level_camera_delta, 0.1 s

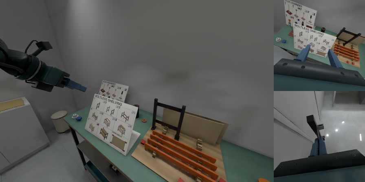R 850 191 -26, 63 75 -20, -27 -2 -96, 3. L -241 127 343, 31 64 70, 91 0 -41, 60. Base. Head 12 23. Camera 580, 0 38 92, 100 0 0

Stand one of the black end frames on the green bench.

R499498500500500500497 L499500500 B502504504
